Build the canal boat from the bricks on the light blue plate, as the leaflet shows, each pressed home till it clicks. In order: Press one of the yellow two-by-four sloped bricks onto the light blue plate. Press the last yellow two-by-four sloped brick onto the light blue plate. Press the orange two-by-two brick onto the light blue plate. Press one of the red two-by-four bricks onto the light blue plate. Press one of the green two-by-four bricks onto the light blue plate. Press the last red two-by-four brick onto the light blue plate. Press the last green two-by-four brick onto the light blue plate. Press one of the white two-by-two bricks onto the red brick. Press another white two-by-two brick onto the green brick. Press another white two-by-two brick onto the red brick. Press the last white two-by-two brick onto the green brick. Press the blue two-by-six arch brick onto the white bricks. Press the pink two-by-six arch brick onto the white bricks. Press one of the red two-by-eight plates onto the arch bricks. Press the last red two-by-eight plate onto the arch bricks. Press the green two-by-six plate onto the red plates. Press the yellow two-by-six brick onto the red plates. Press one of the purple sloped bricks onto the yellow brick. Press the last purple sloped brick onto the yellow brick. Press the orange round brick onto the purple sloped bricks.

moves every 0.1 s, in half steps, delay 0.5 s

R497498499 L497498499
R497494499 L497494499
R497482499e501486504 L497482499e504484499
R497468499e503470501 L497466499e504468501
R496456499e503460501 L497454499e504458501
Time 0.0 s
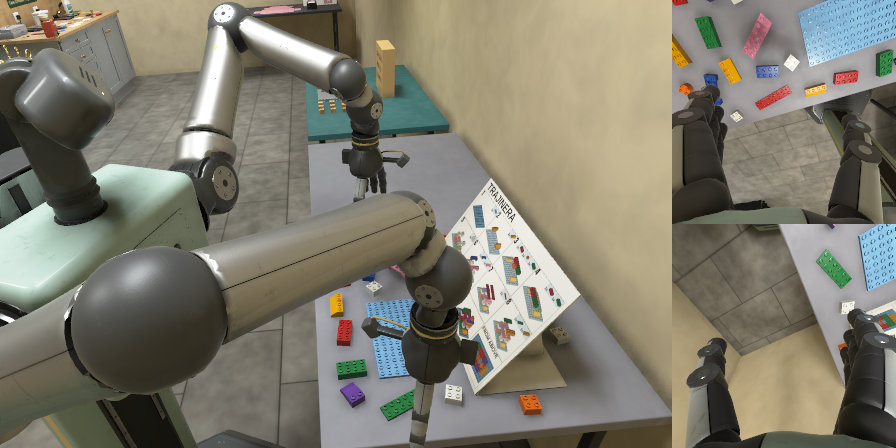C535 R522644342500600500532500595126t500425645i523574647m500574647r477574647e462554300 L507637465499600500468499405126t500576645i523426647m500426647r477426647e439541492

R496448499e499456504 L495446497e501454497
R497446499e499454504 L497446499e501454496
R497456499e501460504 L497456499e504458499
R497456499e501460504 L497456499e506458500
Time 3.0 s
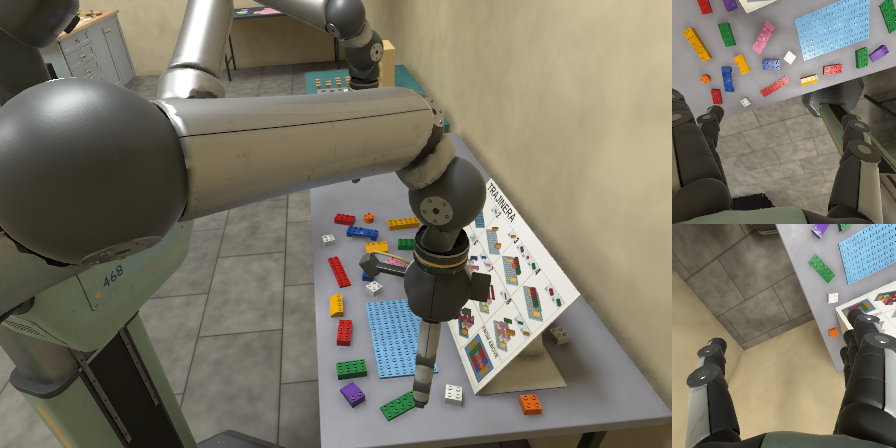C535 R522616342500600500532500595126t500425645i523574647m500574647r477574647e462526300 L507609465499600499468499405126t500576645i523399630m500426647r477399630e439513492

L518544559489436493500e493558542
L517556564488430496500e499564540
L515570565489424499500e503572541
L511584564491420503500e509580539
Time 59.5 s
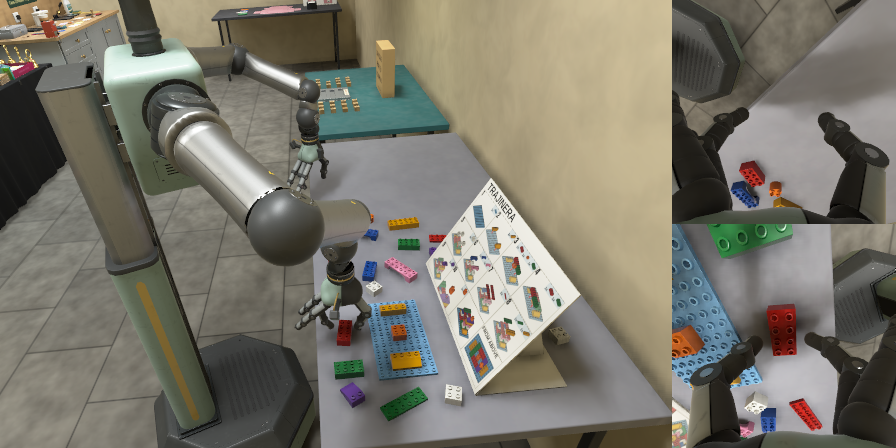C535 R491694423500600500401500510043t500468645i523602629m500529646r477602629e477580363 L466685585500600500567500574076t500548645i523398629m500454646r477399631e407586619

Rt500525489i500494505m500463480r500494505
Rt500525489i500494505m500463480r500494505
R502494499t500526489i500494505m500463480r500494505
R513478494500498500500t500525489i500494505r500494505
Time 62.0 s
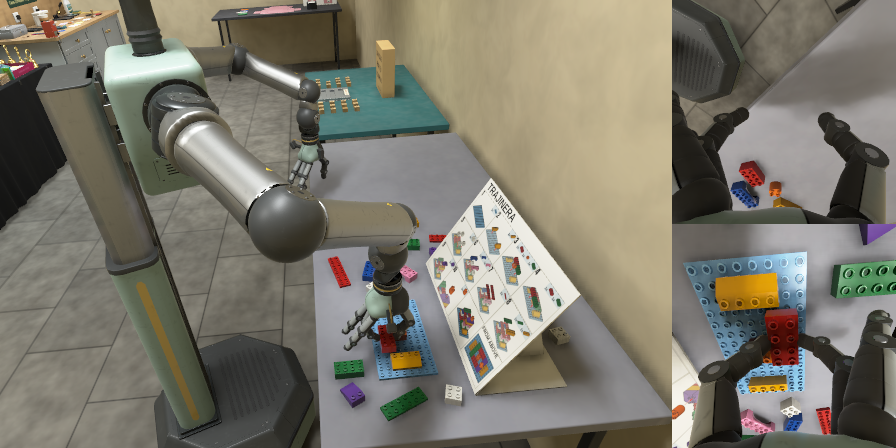C535 R515691411500600500400500492025t500478644i523590640m500520645r477590640e477579363 L466685585500600500567500574076t500548645i523398629m500454646r477399631e407586619

hold
R500500500
R499504498500498500500
R499506498
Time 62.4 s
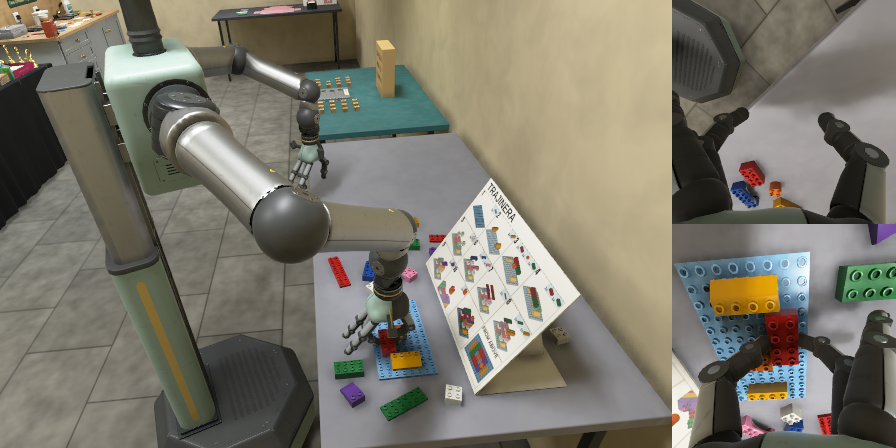C535 R515693411500600500400500491025t500478644i523590640m500520645r477590640e477579363 L466685585500600500567500574076t500548645i523398629m500454646r477399631e407586619

R498508501
R496512499
R493518498
R491522497
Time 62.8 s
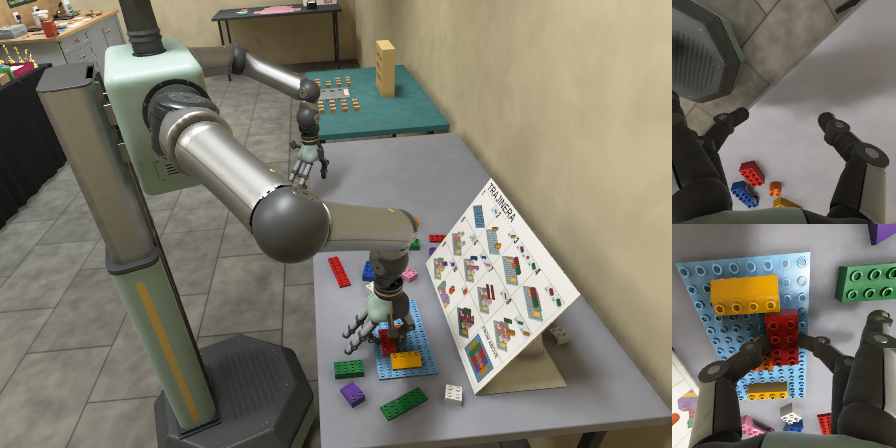C535 R515693411499600500400499491025t500478644i523590640m500520645r477590640e477579363 L466685585500600500567500574076t500548645i523398629m500454646r477399631e407586619

R490524495
R490522495
hold
hold
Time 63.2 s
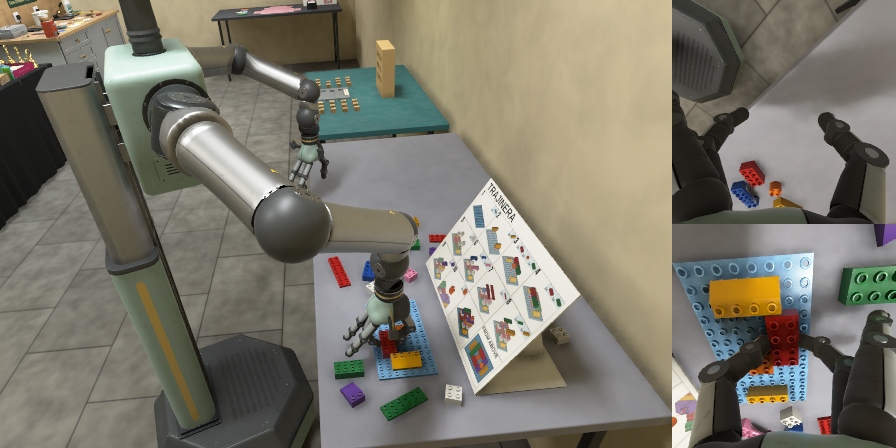C535 R515694411500600501400500491025t500478644i523590640m500520645r477590640e478580364 L465685585500600500567500574076t500548645i523398629m500454646r477399631e407586619

R490524495
R490526495
hold
hold
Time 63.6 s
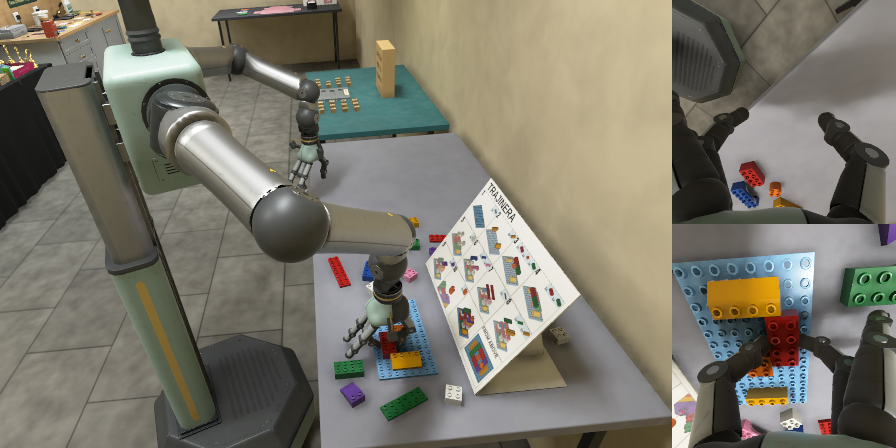C535 R515695411501600501400501491024t500478643i523589640m500520645r477590640e477580363 L465685585500600500567500574076t500548645i523398629m500454646r477399631e407586619

R487528494
R487530494
hold
hold
R492518496t500513496m500480493
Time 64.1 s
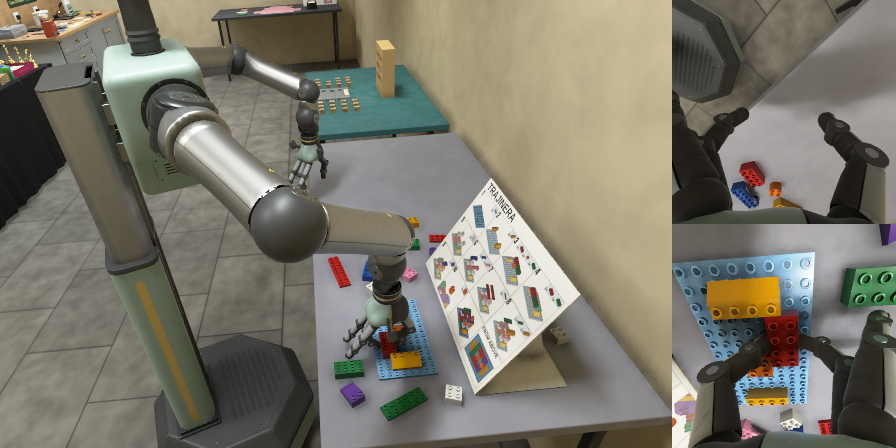C535 R515695411502600501400502491024t500478643i523590640m500520645r477590640e477580363 L465685585500600500567500574076t500548645i523398629m500454646r477399631e408586619

R496506499t500501500m500499500
R497502499t500499500m500500501
R498500501m500500501
Rt500499500m500499500
Rt500499500m500500499
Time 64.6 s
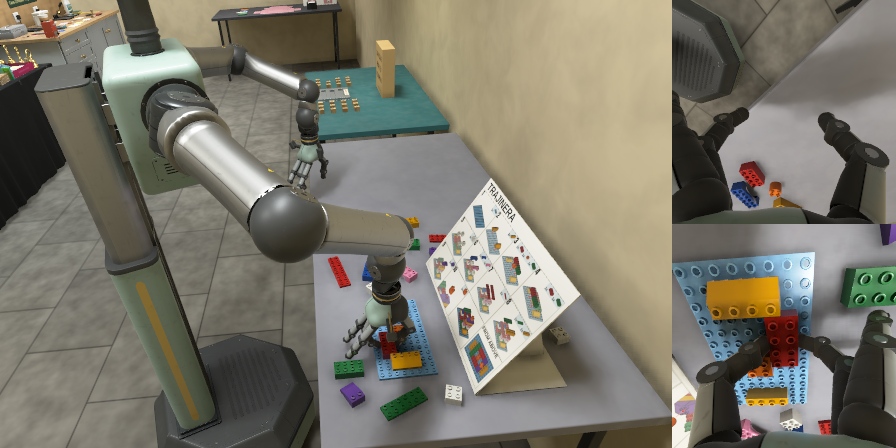C535 R515695411502600501400502491025t500477643i523590640m500519644r477590640e477580363 L465685585500600500567500574076t500548645i523398629m500454646r477399631e408586619

Rt500496500m500503499
Rt500496500m500504500
Rt500496500
Rt500496500m500501500
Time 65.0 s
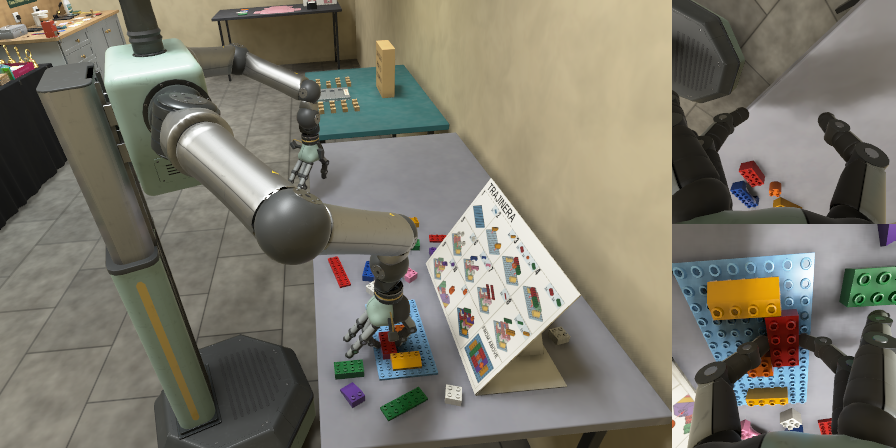C535 R515695411500600500400500491029t500476643i523590640m500522645r477590640e478580364 L466685585500600500567500574076t500548645i523398629m500454646r477399631e407586619

R497494499t500498500i500501499m500502500r500501499
R497472499t500498501i500507495m500506501r500507495
R497452499500502500500t500498502i500505496m500506502r500509493
R492450496500512500500t500498502i500511491r500507494
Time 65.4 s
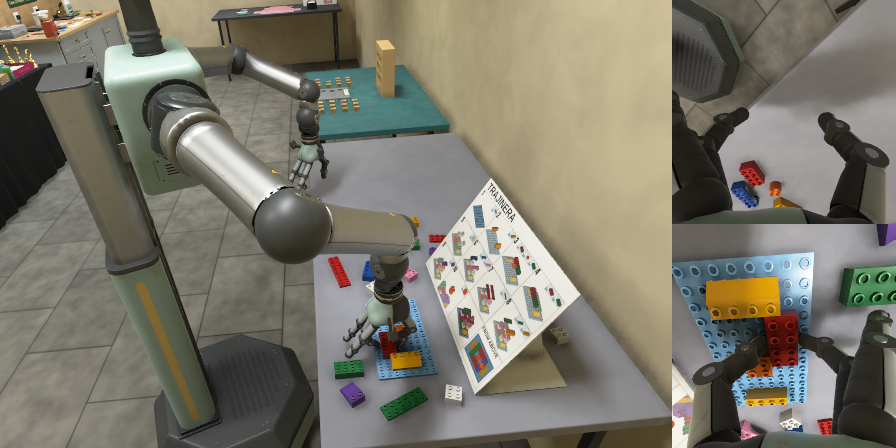C535 R515695411499600500400499491034t500473643i523590640m500524645r477590640e478580364 L466685585500600500567500574076t500548645i523398629m500454646r477399631e407586619

R485462494500526500500t500498501i500509493
R477478487500546500500i500508494r500504496
R470492479500564500500
R465498476500572500500r500505496
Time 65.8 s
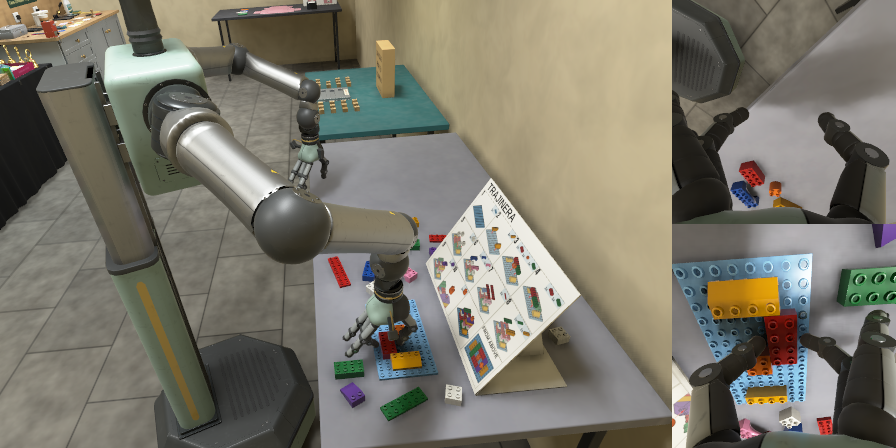C535 R515691411499600500400499491040t500470643i523591638m500528645r477591638e476578362 L466685585500600500567500574076t500548645i523398629m500454646r477399631e407586619

R463496477498576501500i500501499
R460496475498578501500i500502498r500505496
R462496475500578500500
R463496477500576500500
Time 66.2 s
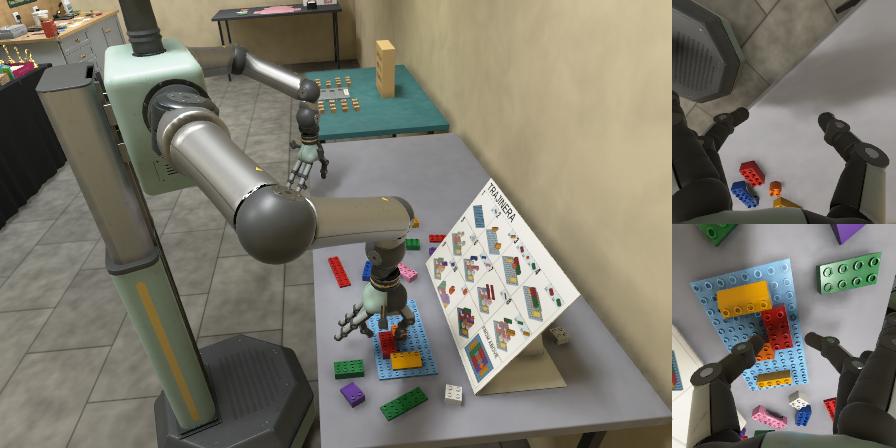C535 R511685409500600501401499517045t500468644i523602630m500531647r477593637e470576358 L466685585500600500567500574076t500548645i523398629m500454646r477399631e407586619

R462498475500576500500r500504497e465494482 Le502498499
R467500477500568500500r500504497e466496486
R471504482500560500500r500504497e473498490
R479514488500542500500r500504496
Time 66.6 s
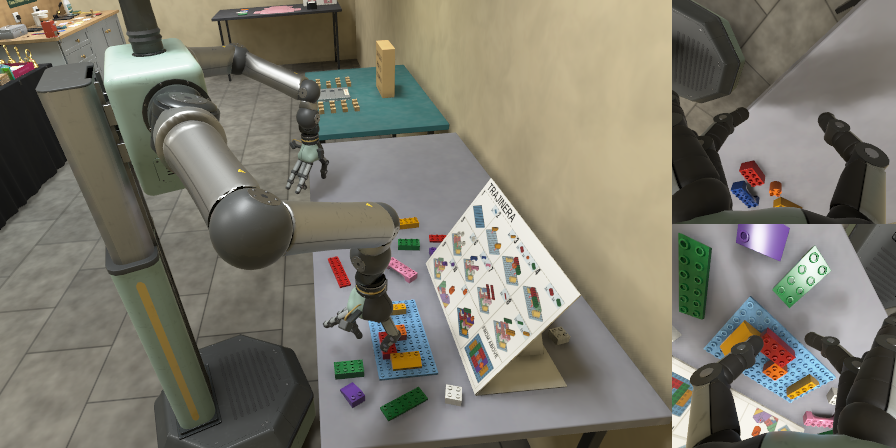C535 R504684403500600500426500567045t500468644i523601631m500531647r477595635e463573354 L466685585500600500567500574076t500548645i523398629m500454646r477399631e407586619

R487522494500522500500
R494516496
R497504499500502500500
hold
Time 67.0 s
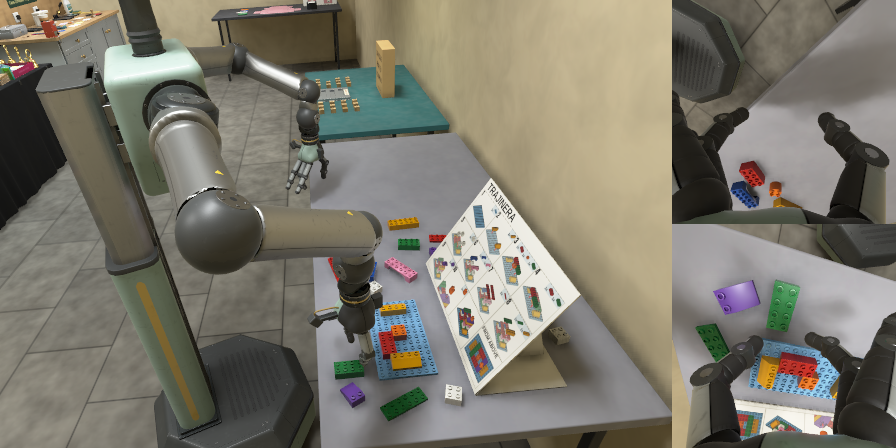C535 R496685398500600500477500597045t500468644i523601631m500531647r477599632e455572350 L466685585500600500567500574076t500548645i523398629m500454646r477399631e408585619

hold
R492504503500504500500
R486512503500510500500
R490520501
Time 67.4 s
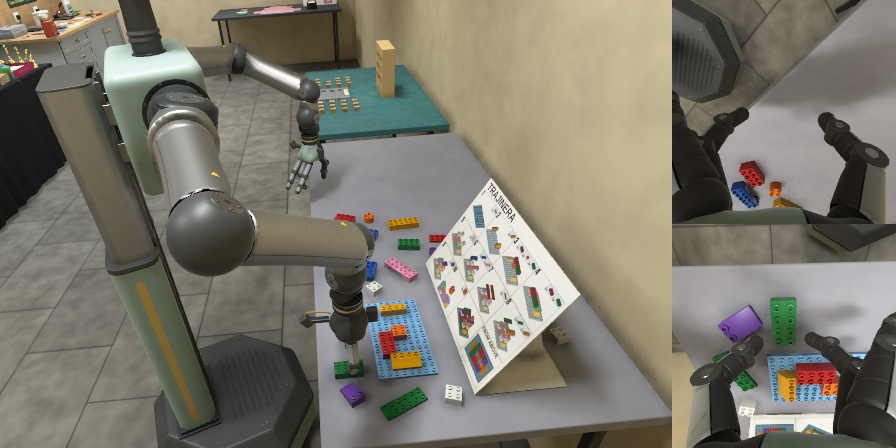C535 R494688396500600500487500599045t500468644i523601631m500531647r477602629e456572350 L466685585500600500567500574076t500548645i523398629m500454646r477399631e408585619

R496524501t500501500i500502498m500498500
R496526501t500504500m500495500
R498524501t500508500m500492500
R498514501t500511500m500490500
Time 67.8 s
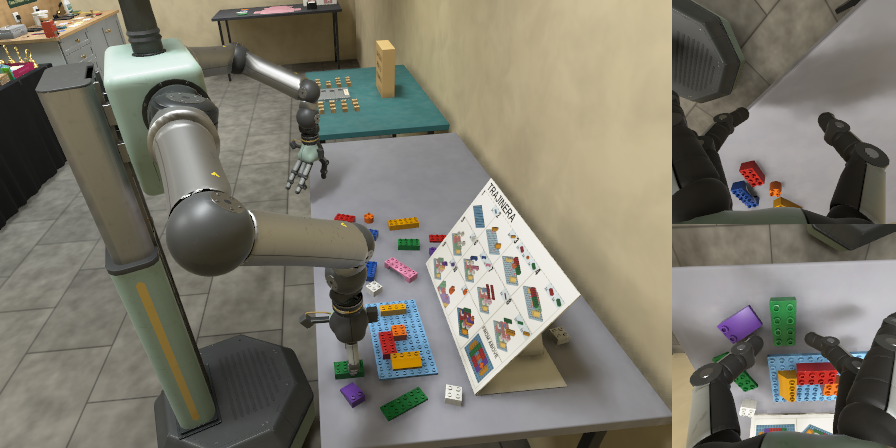C535 R494689397500600501490499600045t500468644i523601631m500531647r477602629e456572351 L466685585500600500567500574076t500548645i523398629m500454646r477399631e408585619

Rt500511500m500493500
Rt500506499i500502498m500490497r500498502
Rt500514495i500499501m500475490r500496504
Rt500522490i500496503m500462480r500494505
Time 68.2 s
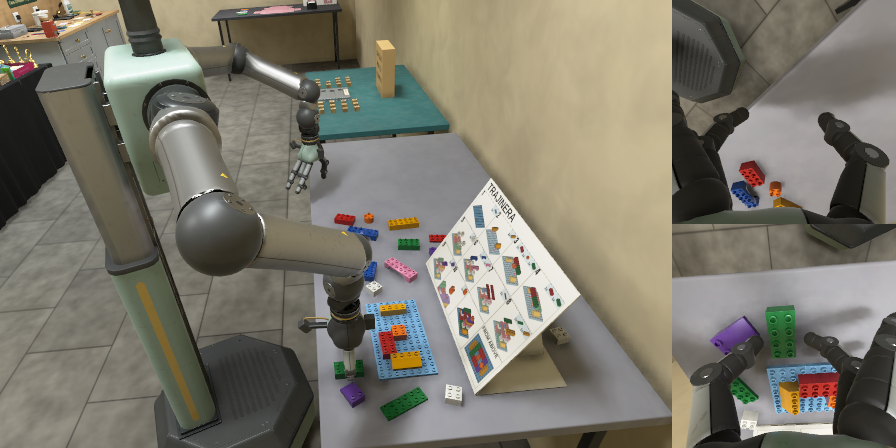C535 R493694397500600500492500600040t500470644i523600631m500528647r477602629e459574352 L466685585500600500567500574076t500548645i523398629m500454646r477399631e408585619

Rt500524488i500494505m500462479r500494505
R498496501t500526488i500493505m500461478r500494505
R501480504500496500500i500493505r500494505
R505464509500486500500t500525489r500493505
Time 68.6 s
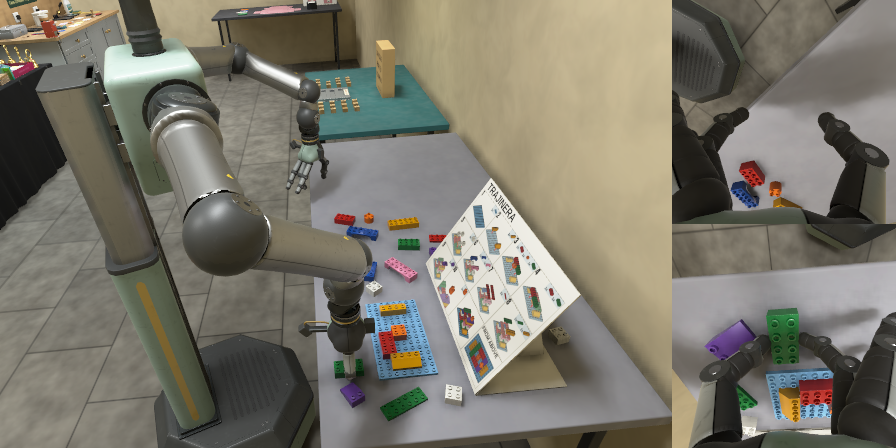C535 R493696397500600500492500600027t500477645i523600632m500522647r477602630e459574352 L466685585500600500567500574076t500548645i523398629m500454646r477399631e408585619

R511458521500468500500i500494504
R520464534500450500500
R529468543500438500500r500497502
R532472546498432501500
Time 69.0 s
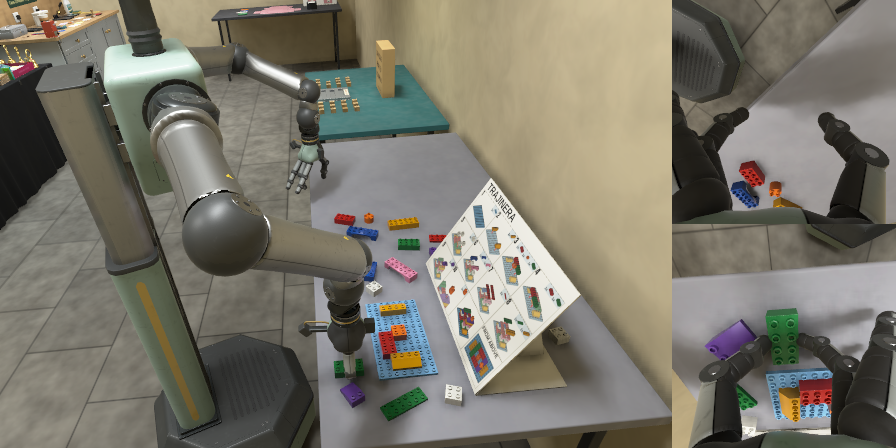C535 R493695397500600500492500600025t500478644i523593637m500521646r477595635e459573352 L466685585500600500567500574076t500548645i523398629m500454646r477399631e408585619

R530478547498430501500
R530484547500430500500
R530490547500430500500
R530494547499430498500
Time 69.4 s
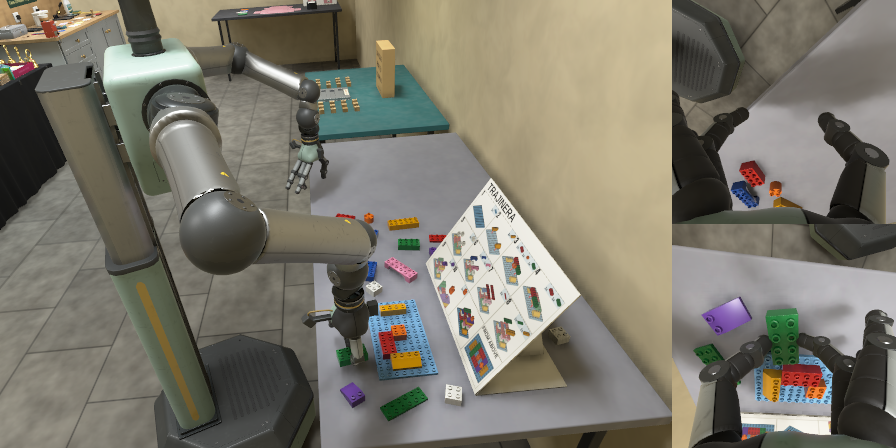C535 R497687402500600501464499593025t500478644i523587641m500521646r477589640e462574353 L465685585500600500567500574076t500548645i523398629m500454646r477399631e408585619

R530498547499432498500e550508536
R530498545499432498500e549504539
R528500541499436498500e544502538
R522504535500446500500
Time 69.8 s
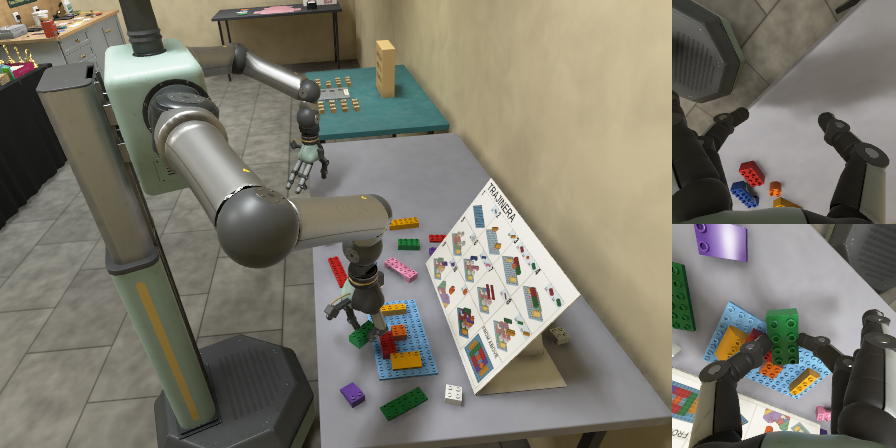C535 R504683413499600500421499562025t500478644i523586642m500521646r477587641e472576359 L466685585500600500567500574076t500548645i523398629m500454646r477399631e408585619

R511514521500466500500
R504522511500482500500
R501516504
hold
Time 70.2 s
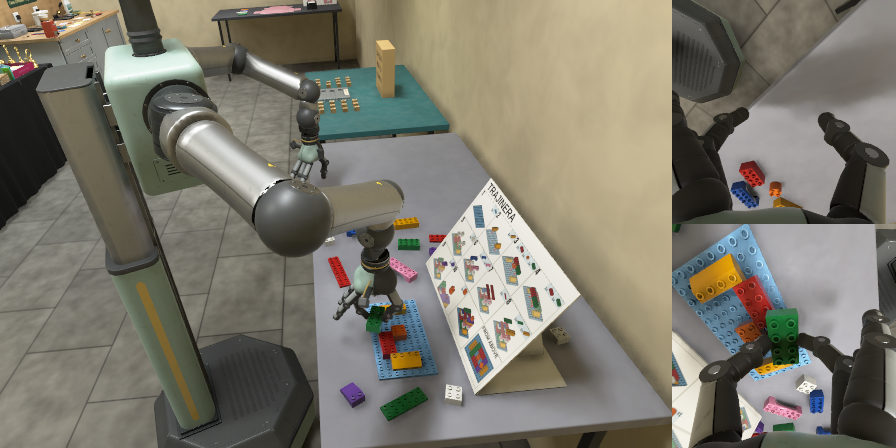C535 R511683423500600499401501514025t500478644i523586642m500521646r477587641e482577367 L466685585500600500567500574076t500548645i523398629m500454646r477399631e408585619

hold
hold
R497504499509500501500
R495512497518500504500
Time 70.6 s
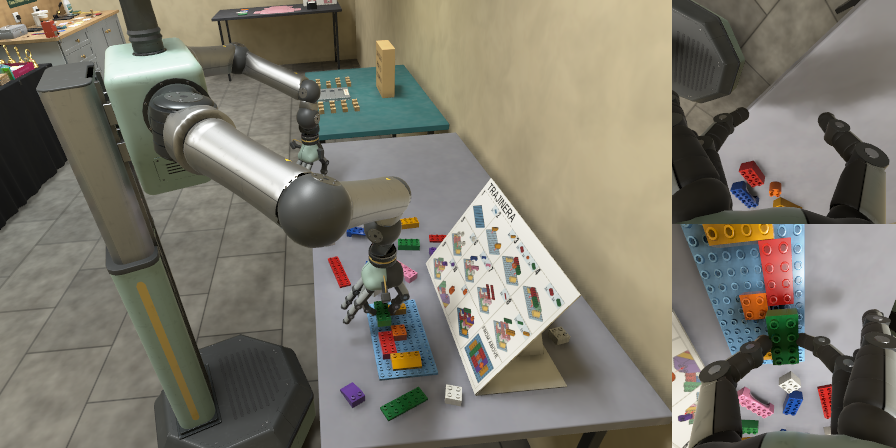C535 R514686427500600499400500491025t500478644i523586642m500521646r477587641e485579370 L466685585500600500567500574076t500548645i523398629m500454646r477399631e408585619

R497512497514500504500
R497510499
R499506498502500499500
R499502496500500500500
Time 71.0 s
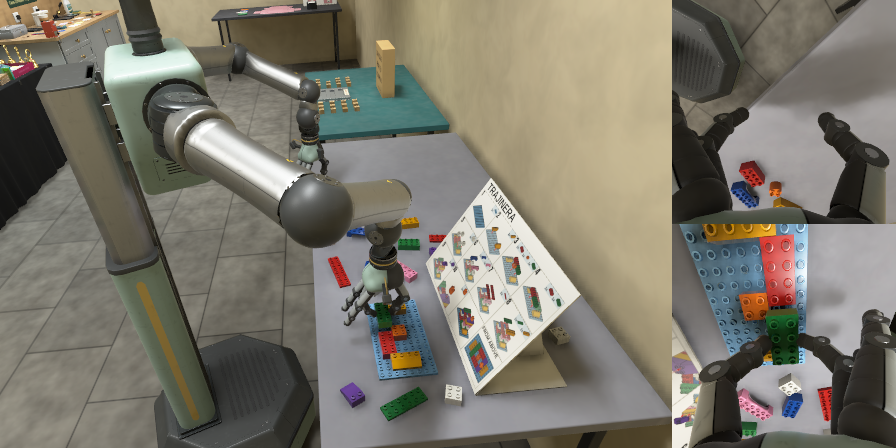C535 R514687427499600503400500492025t500478644i523586642m500521646r477587641e484579369 L466685585500600500567500574076t500548645i523398629m500454646r477399631e408585619

R497502499494500500500
R497506503489500499500
R499508504489500497500
R499510504491500497500
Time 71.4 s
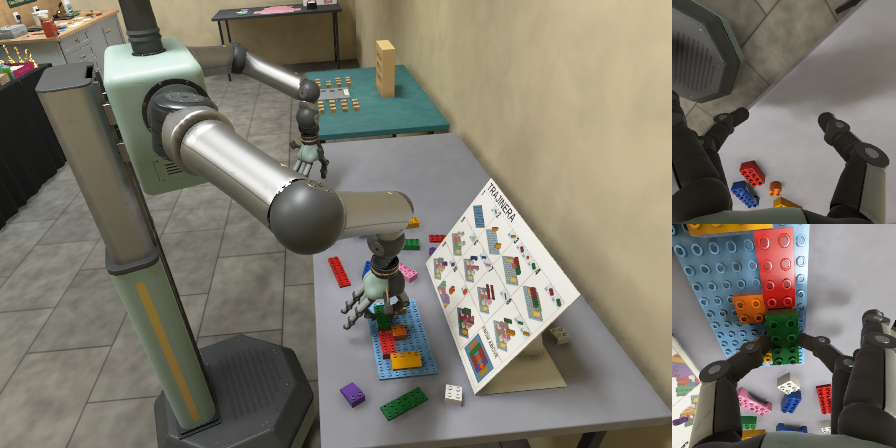C535 R514690427498600508400499491025t500478644i523586642m500521646r477587641e482579367 L466685585500600500567500574076t500548645i523398629m500454646r477399631e408585619

R499506503494500500500
hold
hold
hold
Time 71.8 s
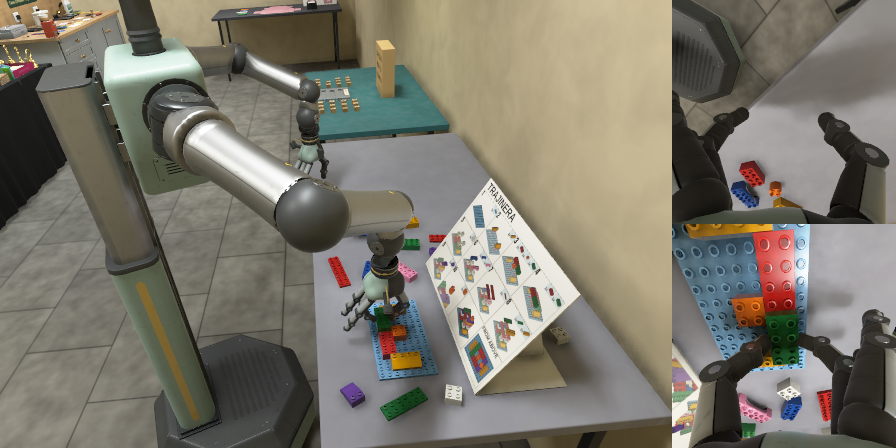C535 R514691427499600502400499491025t500478644i523586642m500521646r477587641e485580370 L466685585500600500567500574076t500548645i523398629m500454646r477399631e408585619

R498500501
R498504501
R498506501
R498506501
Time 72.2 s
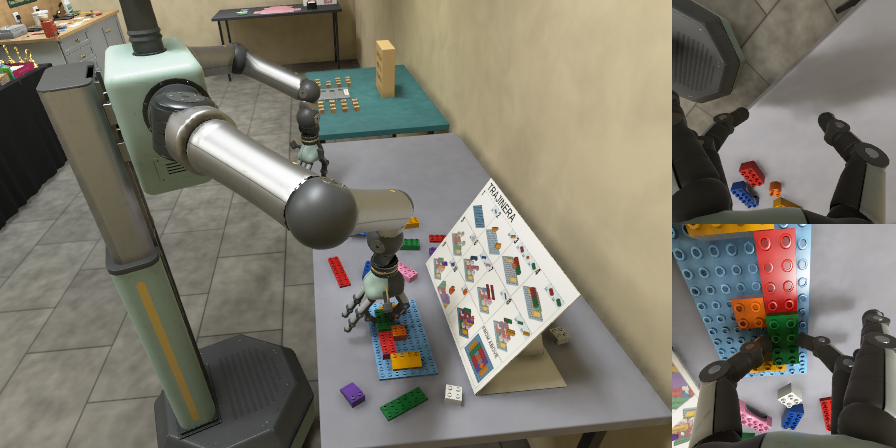C535 R514692427498600499400498492025t500478644i523586642m500521646r477587641e487581372 L466685585500600500567500574076t500548645i523398629m500454646r477399631e408585619

R497512499
R494518496
R492526494
R489534491
hold
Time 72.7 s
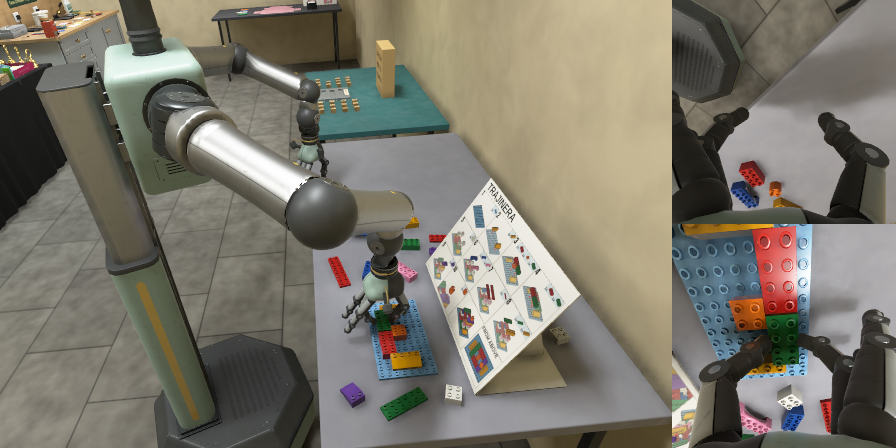C535 R514693427498600499400498492025t500478644i523586642m500521646r477587641e487581372 L466685585500600500567500574076t500548645i523398629m500454646r477399631e408585619

hold
Rm500462481
R491526492
R491524492t500520493m500470487
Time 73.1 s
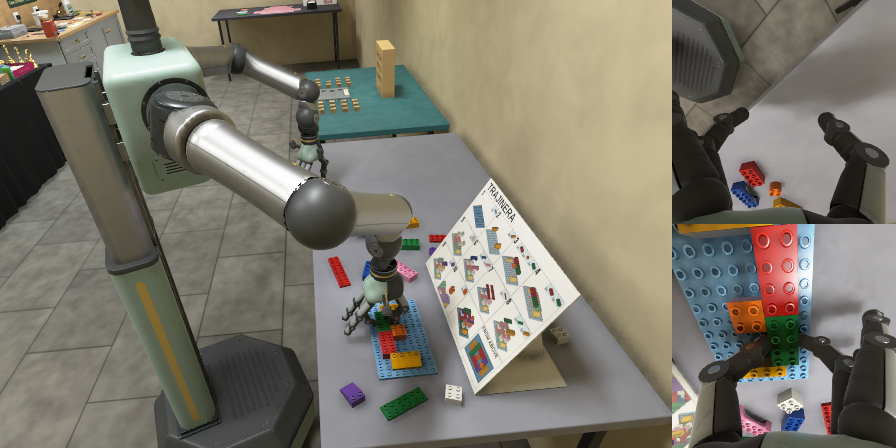C535 R514695427500600499400500492024t500478643i523586642m500520645r477587641e487582372 L465685585500600500567500574076t500548645i523398629m500454646r477399631e408585619

R494514494t500507498m500489497
R497504497t500499500m500499500
R497502499m500500501
R497500499t500499500m500499500
R497498499m500499499
Rt500497500m500501499
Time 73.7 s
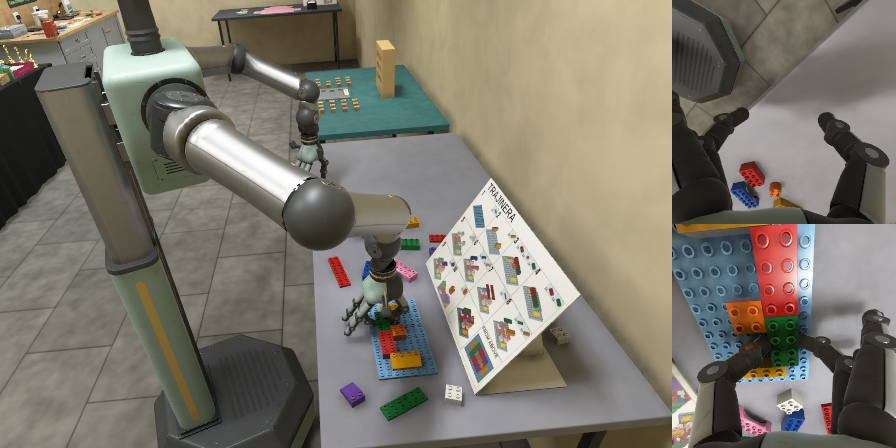C535 R514695427500600499400500491025t500477643i523586642m500520645r477587641e487582372 L465685585500600500567500574076t500548645i523398629m500454646r477399631e408585619

R497498499t500494501i500505496m500506500r500505496
Rt500492501i500509494m500508501r500508494
Rt500495501i500511493m500506501r500512491
Ri500511492m500503501r500511492
R498494501i500506495r500508494
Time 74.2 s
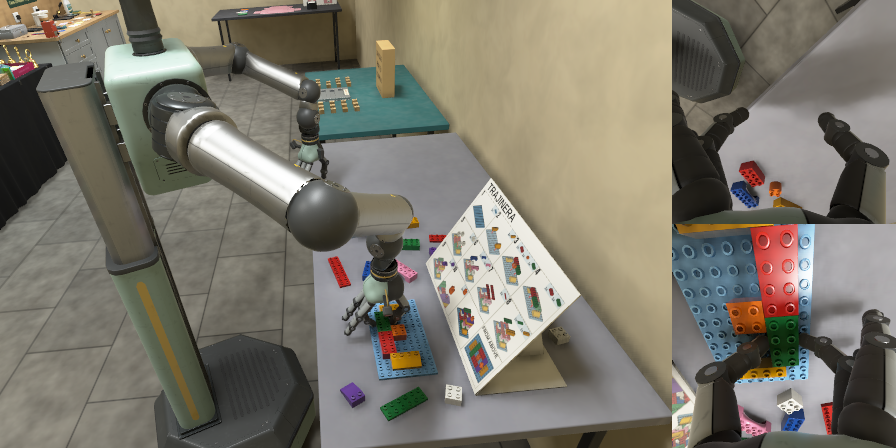C535 R514695427499600499400499491030t500475643i523586642m500522645r477587641e487582373 L466685585500600500567500574076t500548645i523398629m500454646r477399631e408585619

R498474501r500504496
R498454501499502498500i500504496r500502498
R498454501501514497500
R497464499501524497500r500504496
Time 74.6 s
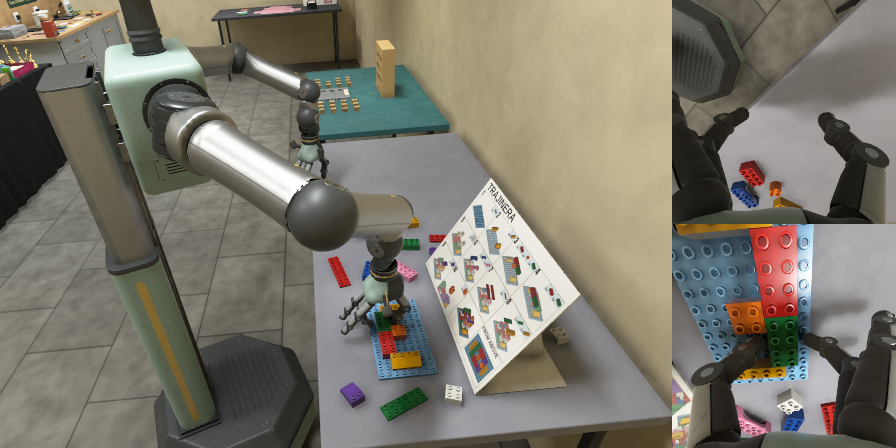C535 R514695427498600499400498492043t500469644i523596635m500529646r477596635e487582372 L466685585500600500567500574076t500548645i523398629m500454646r477399631e408585619

R499478498499526498500i500502498
R500488500500524500500
R498494501500514500500i500505496
R498498501500506500500
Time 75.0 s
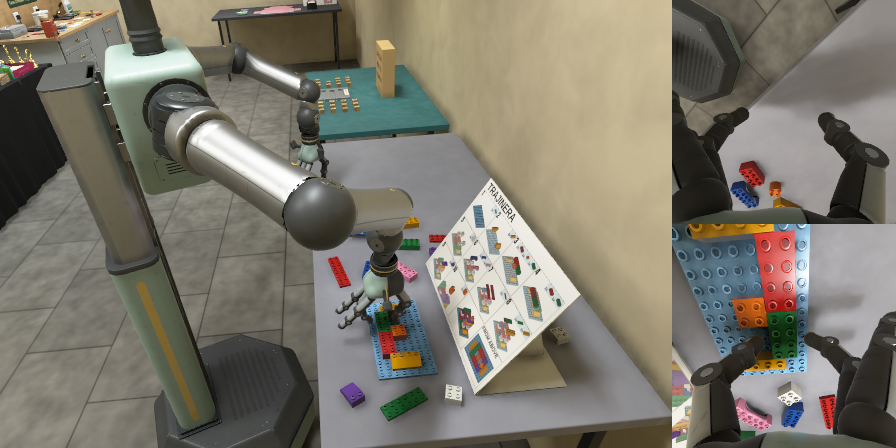C535 R514687427499600499400499496044t500469644i523598633m500530646r477600632e485580370 L466685585500600500567500574076t500548645i523398629m500454646r477399631e408585619

Ri500506494
Ri500503497
R497498499t500499501r500502498
Rt500493503i500499501m500506502r500499501
